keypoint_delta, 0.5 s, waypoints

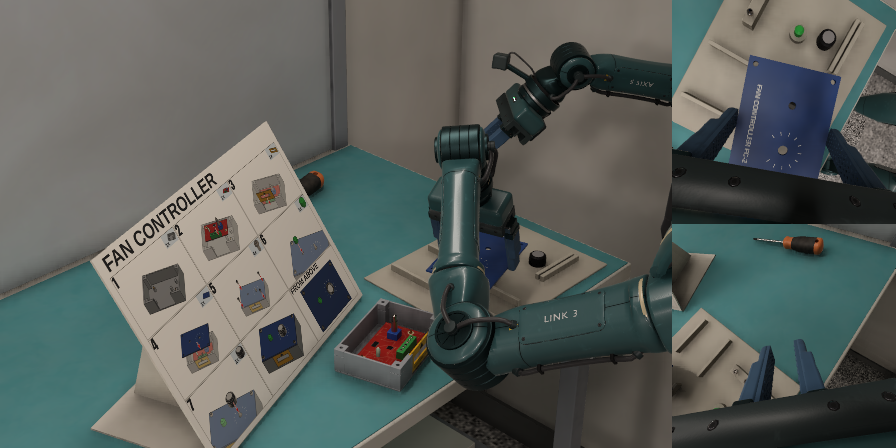R 214 812 1663, -71 71 0, 0 1 100, 24. L 190 846 1401, 17 94 29, 86 0 -51, 99. Base. Camera 1783, -1 49 87, 100 2 0

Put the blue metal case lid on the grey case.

R501499500 L499495470462500582442500438 B500500500
